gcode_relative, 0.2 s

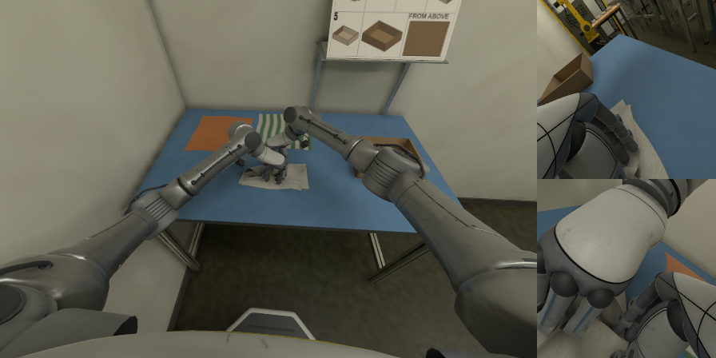R 716 35 818, -5 0 -100, 0 100 0, 18, tips 14 24 135, 26 57 136, 7 60 137, -11 55 131. L 627 25 818, 0 -3 -100, 0 100 -3, 26, tips 13 -18 134, 25 -63 136, 7 -57 136, -11 -52 132. Base. Head 5 50. Camera 132 7 1416, 64 6 -77, 9 -100 0

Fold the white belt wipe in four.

T1 G91 G1 X0.0 Y0.0 Z0.0 A0.0 B0.0 C0.0 S0.0
T1 M100 (thumb) 0.4 2.3 -0.3
T1 M100 (index) -0.4 -2.0 -0.8
T1 M100 (middle) 0.1 -1.7 -0.3
T1 M100 (ring) 0.0 -1.6 0.1
T2 G91 G1 X0.0 Y0.0 Z0.0 A-0.1 B-0.2 C-0.1 S18.9
T2 M100 (thumb) 1.1 -6.5 -1.0
T2 M100 (index) 0.0 2.5 -1.0
T2 M100 (middle) 0.0 1.8 -0.2
